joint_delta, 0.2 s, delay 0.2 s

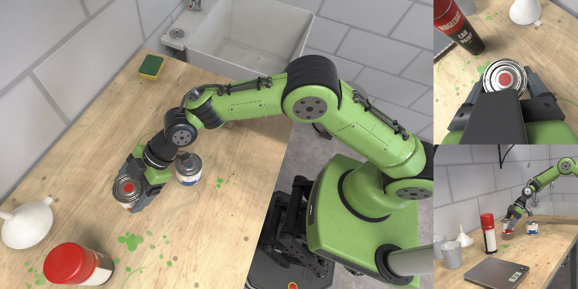R joints -9 55 4 75 -27 18 -31, 584 257 986, 36 56 -74, 84 -54 0, 78. Torso joints 250. Camera 357 382 1578, 13 -50 -86, -92 -38 8

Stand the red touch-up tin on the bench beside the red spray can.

R446540515452506515487486
